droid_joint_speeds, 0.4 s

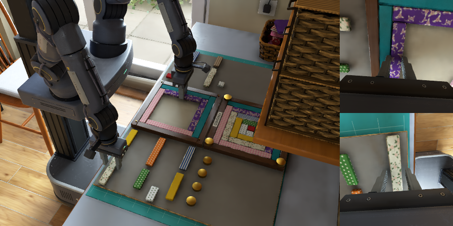R joints 6 30 -27 122 -12 20 71, 334 -356 773, 0 0 -100, -100 0 0, 40. L joints -33 52 -16 103 -11 35 31, 438 47 786, 0 1 -100, 0 -100 -1, 24. Torso joints 470. Camera 785 -948 1716, -27 66 -70, 93 37 -1

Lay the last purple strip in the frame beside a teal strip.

[0.00, 0.00, 0.00, 0.00, 0.00, 0.01, 0.00, 1.00, 0.01, -0.02, 0.00, 0.04, 0.00, -0.04, -0.01, 0.63, 0.000]
